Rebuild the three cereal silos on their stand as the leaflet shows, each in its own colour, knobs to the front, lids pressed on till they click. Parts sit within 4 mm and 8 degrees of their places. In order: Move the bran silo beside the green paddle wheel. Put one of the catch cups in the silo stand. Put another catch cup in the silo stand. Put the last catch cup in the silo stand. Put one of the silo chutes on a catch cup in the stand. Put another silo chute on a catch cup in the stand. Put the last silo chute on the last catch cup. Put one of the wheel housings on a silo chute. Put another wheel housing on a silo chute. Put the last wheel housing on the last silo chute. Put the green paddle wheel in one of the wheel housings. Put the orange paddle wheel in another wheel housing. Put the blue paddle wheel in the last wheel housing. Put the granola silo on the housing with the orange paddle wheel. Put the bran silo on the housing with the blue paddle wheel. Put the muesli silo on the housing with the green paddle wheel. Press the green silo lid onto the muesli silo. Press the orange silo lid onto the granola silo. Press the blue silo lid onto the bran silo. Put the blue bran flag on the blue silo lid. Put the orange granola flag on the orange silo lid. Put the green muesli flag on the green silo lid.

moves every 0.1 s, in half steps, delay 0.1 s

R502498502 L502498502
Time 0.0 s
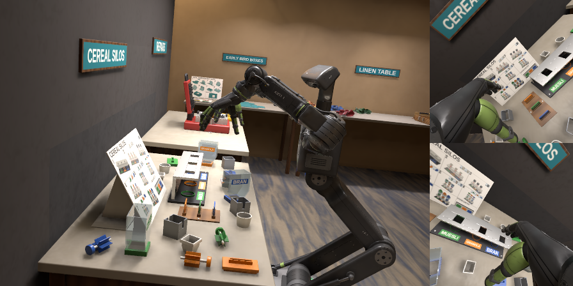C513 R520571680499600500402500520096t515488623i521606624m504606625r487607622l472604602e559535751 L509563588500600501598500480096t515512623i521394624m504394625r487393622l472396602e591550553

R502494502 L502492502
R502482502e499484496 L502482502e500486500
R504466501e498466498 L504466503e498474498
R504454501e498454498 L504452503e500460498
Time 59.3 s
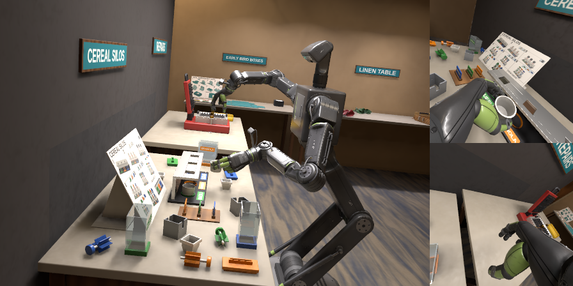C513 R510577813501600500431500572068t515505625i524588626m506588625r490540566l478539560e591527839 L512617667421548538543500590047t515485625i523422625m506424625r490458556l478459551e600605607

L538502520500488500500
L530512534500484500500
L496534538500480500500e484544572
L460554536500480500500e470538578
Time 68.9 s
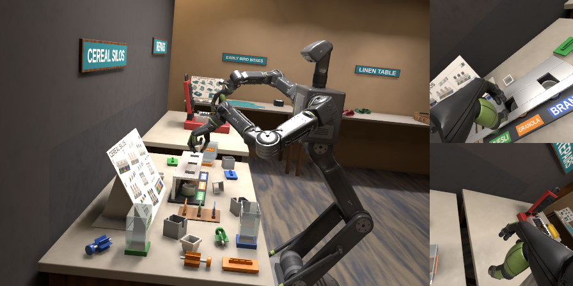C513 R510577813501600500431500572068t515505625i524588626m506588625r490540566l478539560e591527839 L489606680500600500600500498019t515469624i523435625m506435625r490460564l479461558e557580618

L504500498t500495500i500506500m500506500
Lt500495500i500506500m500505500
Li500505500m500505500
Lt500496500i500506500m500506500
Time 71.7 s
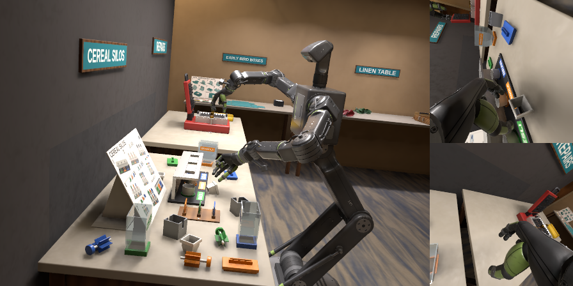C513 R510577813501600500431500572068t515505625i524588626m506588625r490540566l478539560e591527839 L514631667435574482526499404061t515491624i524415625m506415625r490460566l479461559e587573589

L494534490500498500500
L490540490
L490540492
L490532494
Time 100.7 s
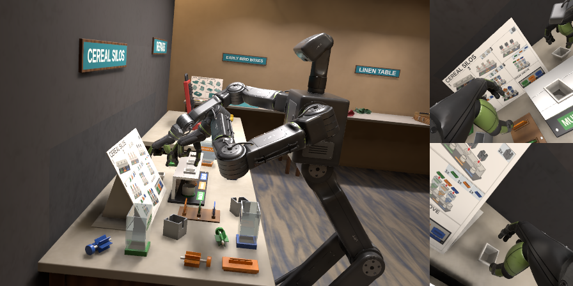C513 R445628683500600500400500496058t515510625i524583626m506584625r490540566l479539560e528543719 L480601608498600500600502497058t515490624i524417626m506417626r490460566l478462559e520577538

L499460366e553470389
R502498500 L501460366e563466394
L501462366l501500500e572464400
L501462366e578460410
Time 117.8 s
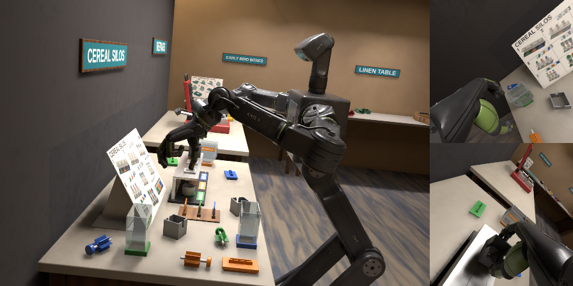C513 R484608713501600499501501600064t515506625i524585625m506585626r490542557l478541552e542544734 L480578520500600500600500497058t515490624i524417626m506417626r490460566l479461559e570551485

R541432463l500500503e506440498
R565448442r500500504l500500503e504436492
R582480424r500500502l500500502e494444482
R592510410500502500500r500500502e477454469
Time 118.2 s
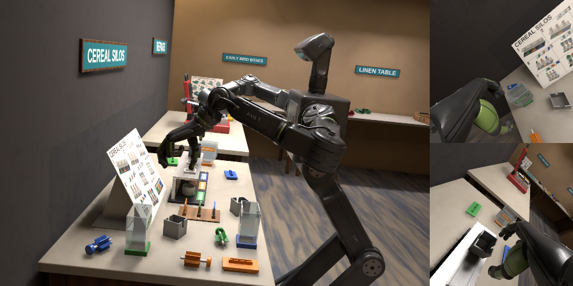C513 R490596707501600499501501600069t515505625i524588625m506588626r490540564l478540557e543532733 L480578520500600500600500497058t515490624i524417626m506417626r490460566l479461559e570551485

R592528404500506498500t500501500e457474453
R588534398500512498500l501500501e440482437
R581538394500526498500e426490412
R575540390500540500500l501499501e424506404
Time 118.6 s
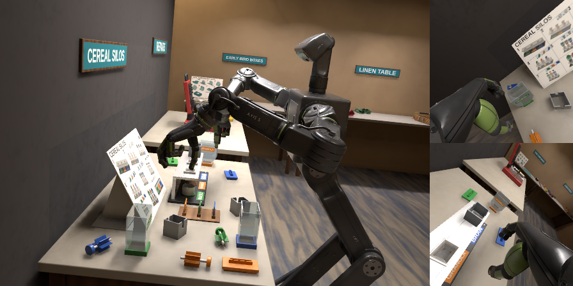C513 R511600684500600500505500600068t515505625i524588625m506588626r490540566l478540559e535525723 L480578520500600500600500497058t515490624i524417626m506417626r490460566l479461559e570551485

R569540386498548500500e429526398
R565542382498554500500
R559542380498558500500
R553544377498560500500
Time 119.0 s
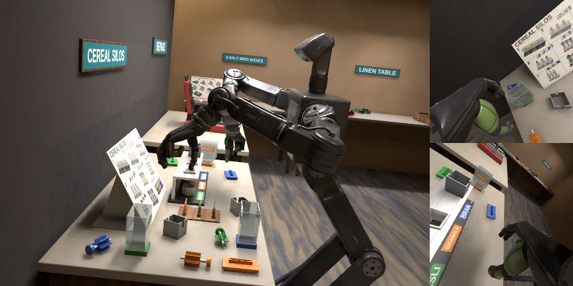C513 R524607663500600500533500594068t515505625i524588625m506588626r490540566l479539560e520529701 L480578520500600500600500497058t515490624i524417626m506417626r490460566l479461559e570551485

R543546373498560500500e468566409
R531546373498560500500e478572415
R517546378498560500500e488562418 Le500504500
R509546388498556500500
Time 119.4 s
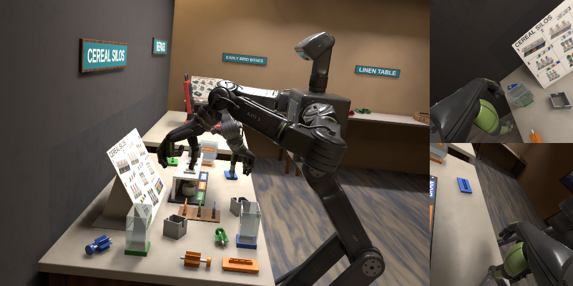C513 R534618633499600501574500567068t515505625i524588625m506588626r490540566l479539560e513542681 L480578520499600500600501497058t515490624i524417626m506417626r490460566l479461559e570550485

R504538416498540500500
R501524448498524500500
R499514478496512500500
hold
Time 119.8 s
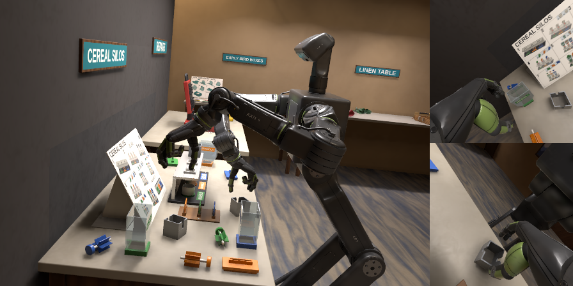C513 R535625616500600501590500543068t515505625i524588625m506588626r490540566l479539560e512550669 L480578520500600500600500497058t515490624i524417626m506417626r490460566l479461559e570551485

R502500500
hold
hold
hold
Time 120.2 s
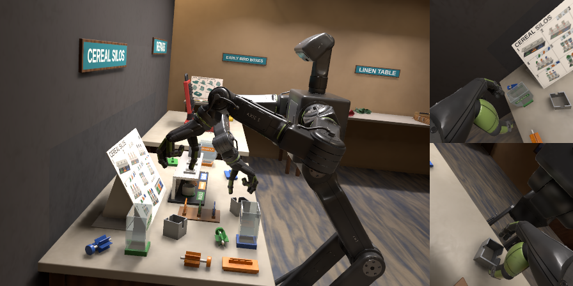C513 R535627614500600500592500540068t515505625i524588625m506588626r490540566l479539560e512551669 L480578520500600500600500497058t515490624i524417626m506417626r490460566l479461559e569551485

R504516502500500500500t500503500i500498500m500498499
R508532504t500508500i500496500m500496499r500500498l500501498
R508544504t500503500i500498500m500498500r500499500l500500499
R506546502t500498500i500501500m500501501r500500501l500500501
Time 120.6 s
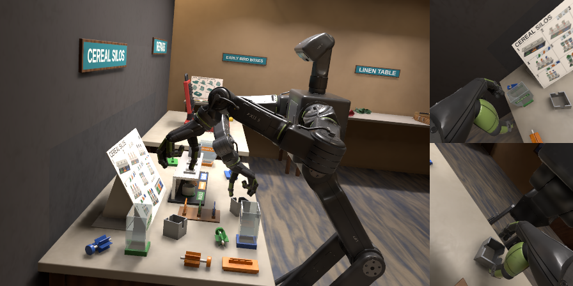C513 R536631614500600500592500540063t515508625i524586625m506586625r490540566l479539559e512553668 L480578520500600500600500497058t515490624i524417626m506417626r490460566l479461559e570551485

R504538502r500500501l500500501
R502524502500500500500i500501500m500501500e504524496
R502512502e504522500
hold
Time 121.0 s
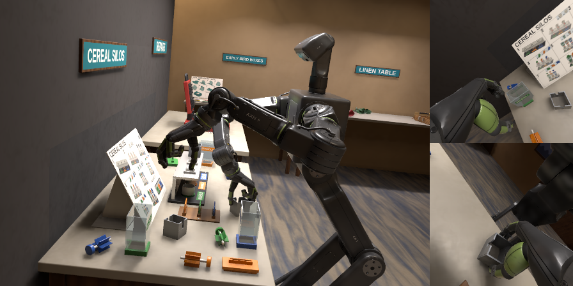C513 R536639614500600500592500540065t515507625i524587625m506587626r490540566l479539560e513559667 L480578520500600500600500497058t515490624i524417626m506417626r490460566l479461559e569551485

hold
hold
Rt500504500i500495500m500495500
hold
Rt500504500i500495500m500495500
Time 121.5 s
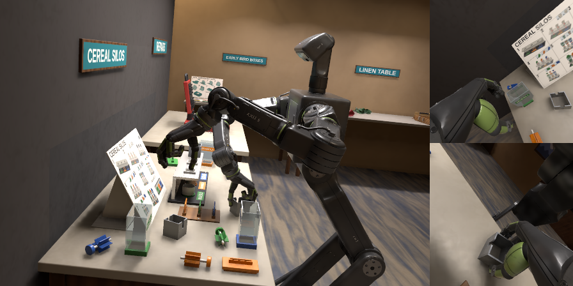C513 R536639614500600500592500540063t515507625i524586625m506586625r490540566l479539560e514561667 L480578520500600500600500497058t515490624i524417626m506417626r490460566l479461559e569551485

Rt500504500i500495500m500495500
Ri500495500m500495500
Rt500502500i500499500m500499500
Rt500509499i500497500m500497499r500500498l500500499
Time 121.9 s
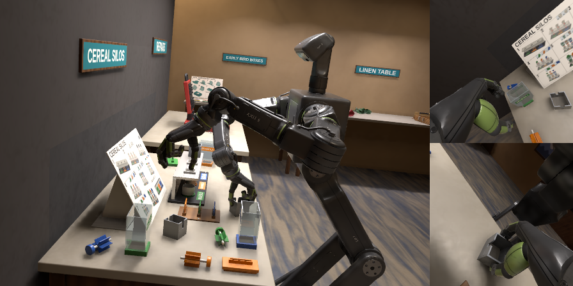C513 R536639614500600500592500540055t515510625i524580625m506580626r490540566l479539560e514561667 L480578520500600500600500497058t515490624i524417626m506417626r490460566l479461559e570551485

Rt501517498i499494499m500494498r500500497l500500497
R500494504t501518498i499492499m500492498r500500497l501500497
R498484506500498500500t501518498i499490499m500490498r500500497
R488468516500492500500r500500497l501501498
R475452535500484500500r500500497l500500498
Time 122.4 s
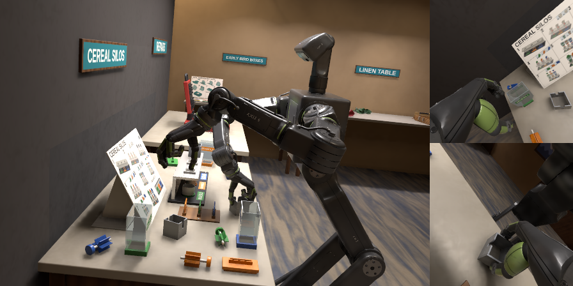C513 R536638614500600500592500540053t515512624i523580625m507580625r490540563l479539557e513560668 L480578520500600500600500497058t515490624i524417626m506417626r490460566l479461559e570551485

R461438553500474500500r500500497l500500498
R446430569500466500500r500500497l500500498
R438428580500460500500
R434430584500458500500r500501498l500501498
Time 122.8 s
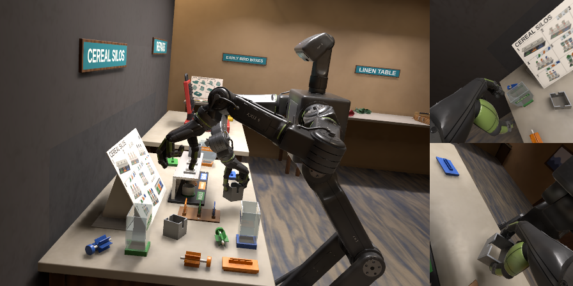C513 R527626625500600500583500556053t515512624i523580625m507580625r490540559l479540554e512550676 L480578520500600500600500497058t515490624i524417626m506417626r490460566l479461559e570551485

R434430584500458500500
R434430584502458500500e513426540
R434434586502458500500r499501499l500501499e519416536
R432440586500456500500e525418537
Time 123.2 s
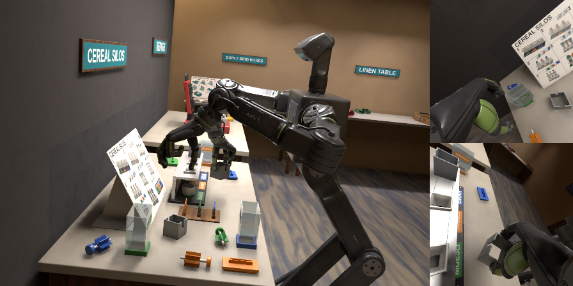C513 R514612641500600499564501577053t515512624i523580625m507580625r491541557l479541552e514536688 L480578520500600500600500497058t515490624i524417626m506417626r490460566l479461559e570551485

R428454590500454500500e527442543
R426472594500454502500m499491498r500502499e525470549
R428492594500454502500e523490551
R430510588500456500500
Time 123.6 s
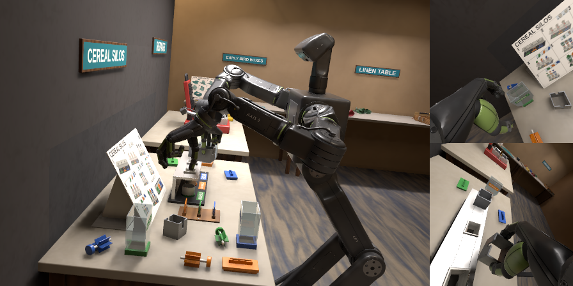C513 R496601662500600499531501595053t515512624i523580625m506580625r490542556l478542551e520523698 L480578520500600500600500497058t515490624i524417626m506417626r490460566l479461559e570551485

R444522571502464500500
R463522547502476502500
R481516524500486502500e502518516
R494508510e500516510
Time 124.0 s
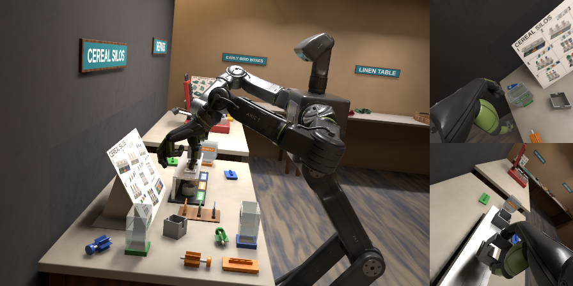C513 R484604677500600500505500600053t515512624i523580625m506580625r490543556l478542551e524524707 L480578520500600500600500497058t515490624i524417626m506417626r490460566l479461559e570551485

hold
hold
R502498502
R502500502500500502500
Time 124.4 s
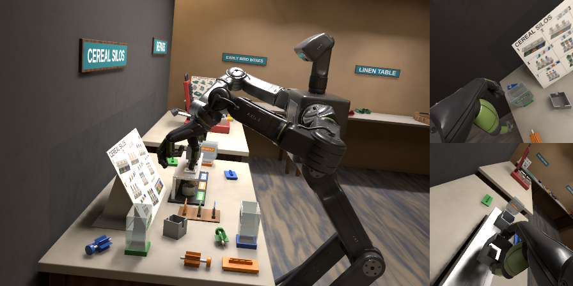C513 R483605678500600500502500600053t515512624i523580625m506580625r490543556l478542551e524526708 L480578520500600500600500497058t515490624i524417626m506417626r490460566l479461559e570551485

R502506502
R504514502502498502500
R504518504502498504500
R504518504
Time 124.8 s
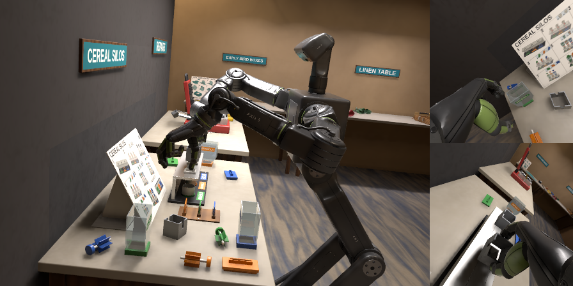C513 R483607678499600501502499600053t515512624i523580625m506580625r490543556l478542551e523527708 L480578520500600500600500497058t515490624i524417626m506417626r490460566l479461559e570551485

R504518502
R502514502
R502508502
R502504502
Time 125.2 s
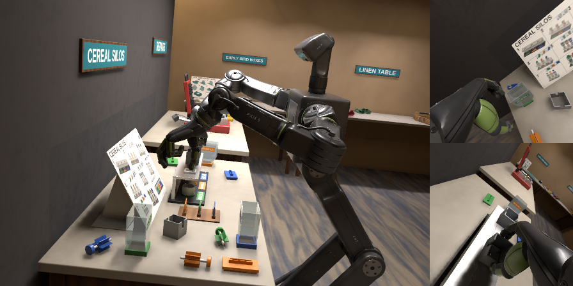C513 R483611679498600501502499600053t515512624i523580625m506580625r490543556l478542551e523529708 L480578520500600500600500497058t515490624i524417626m506417626r490460566l479461559e570551485

hold
Rt500519497
hold
hold
Rt500509499i500495499m500495499 L502512512500502500500t500505500i500495500m500495500
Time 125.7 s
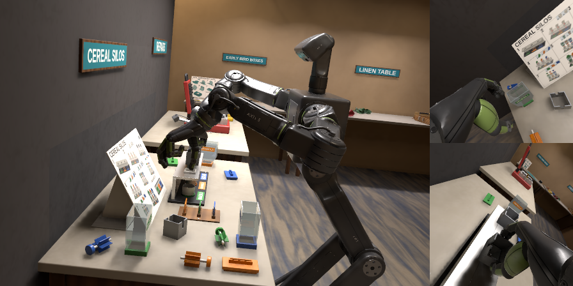C513 R483611679498600501501499600053t515512624i523580625m506580625r490543556l478542551e523529708 L480578520500600500600500497058t515490624i524417626m506417626r490460566l479461559e570551485

Rt501500500i500500501m500499500 L501528526500508500500
Rt501498500i500502500m500502500 L501552544500514500500
Rt501497500i500504500m500504500 L499574558500520500500
Rt500494500i500507499m500508500r500499502l500499501 L500590568500522500500
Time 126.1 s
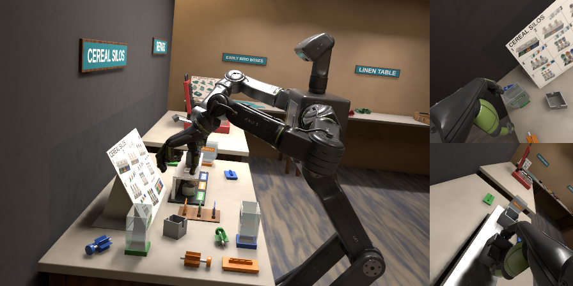C513 R483611679498600501501499600055t515510624i523581626m506580625r490543556l478542551e523529708 L480583523500600500600500493066t515494625i524412626m506412626r490460566l479461559e569553485

R502496502t500495500i500506500r500497503l500499504 L500596574500524500500
R502486502t500498500m500503500r500499505l500499503 L500598576500526500500
R504476502r500499503l501499505 L500596576500526500500
R506458506500496500500r500500502l501499504 L500592570500524500500
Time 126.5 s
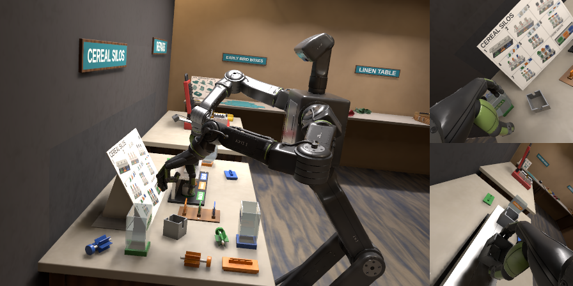C513 R483611679498600501501499600068t515505624i523588625m506588625r490541559l478540554e523529708 L479606540500600500596500473068t515494624i524412626m506412626r490460566l479461559e564562488

R508440514498490498500r500500502l501499504 L502584562500522500500
R507432534492476496500r500500502l500500502 L501562548500516500500
R503436556488460494500r500500502l500500502 L503536532500510500500
R504442574488444496500r500500502 L502514516
